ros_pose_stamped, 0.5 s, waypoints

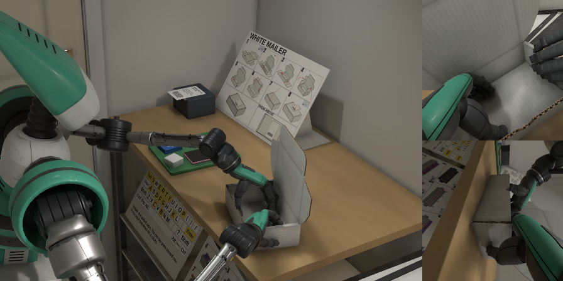R 593 -225 849, 77 -2 -64, 17 97 17, 5, tips 15 45 123, 21 64 125, 4 66 124, -12 69 121, -27 69 109. L 615 -84 841, -5 -28 -96, -95 32 -5, 67, tips 15 -6 124, 21 -87 125, 4 -88 125, -12 -88 122, -27 -90 109. Base. Camera -95 -1323 1834, 37 80 -48, 91 -41 2
right_pose: {position: {x: 0.5928, y: -0.2254, z: 0.8494}, orientation: {x: 0.115, y: 0.899, z: 0.042, w: 0.420}}
right_gripper: {position: 0.0052}
right_thumb: {thumb_x: 0.0149, thumb_y: 0.0448, thumb_z: 0.1232}
right_index: {index_x: 0.0212, index_y: 0.0641, index_z: 0.1247}
right_middle: {middle_x: 0.0040, middle_y: 0.0659, middle_z: 0.1239}
right_ring: {ring_x: -0.0124, ring_y: 0.0690, ring_z: 0.1205}
right_little: {little_x: -0.0267, little_y: 0.0694, little_z: 0.1087}
left_pose: {position: {x: 0.6146, y: -0.0835, z: 0.8412}, orientation: {x: 0.574, y: -0.807, z: 0.100, w: 0.100}}
left_gripper: {position: 0.0665}
left_thumb: {thumb_x: 0.0150, thumb_y: -0.0059, thumb_z: 0.1241}
left_index: {index_x: 0.0208, index_y: -0.0872, index_z: 0.1255}
left_middle: {middle_x: 0.0042, middle_y: -0.0876, middle_z: 0.1251}
left_ring: {ring_x: -0.0124, ring_y: -0.0885, ring_z: 0.1217}
left_little: {little_x: -0.0272, little_y: -0.0902, little_z: 0.1089}
base: {forward: 0.0000, left: 0.0000, turn_left: 0.000}

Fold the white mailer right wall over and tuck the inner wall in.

right_pose: {position: {x: 0.5993, y: -0.2157, z: 0.8504}, orientation: {x: 0.105, y: 0.899, z: 0.052, w: 0.422}}
right_gripper: {position: 0.0000}
right_thumb: {thumb_x: 0.0179, thumb_y: 0.0588, thumb_z: 0.1182}
right_index: {index_x: 0.0202, index_y: 0.0600, index_z: 0.1237}
right_middle: {middle_x: 0.0042, middle_y: 0.0580, middle_z: 0.1209}
right_ring: {ring_x: -0.0124, ring_y: 0.0680, ring_z: 0.1205}
right_little: {little_x: -0.0264, little_y: 0.0677, little_z: 0.1084}
left_pose: {position: {x: 0.6182, y: -0.0731, z: 0.8423}, orientation: {x: 0.584, y: -0.799, z: 0.101, w: 0.098}}
left_gripper: {position: 0.0667}
left_thumb: {thumb_x: 0.0148, thumb_y: -0.0056, thumb_z: 0.1240}
left_index: {index_x: 0.0208, index_y: -0.0866, index_z: 0.1255}
left_middle: {middle_x: 0.0041, middle_y: -0.0875, middle_z: 0.1251}
left_ring: {ring_x: -0.0130, ring_y: -0.0878, ring_z: 0.1222}
left_little: {little_x: -0.0277, little_y: -0.0910, little_z: 0.1085}
base: {forward: -0.0001, left: 0.0001, turn_left: 0.000}
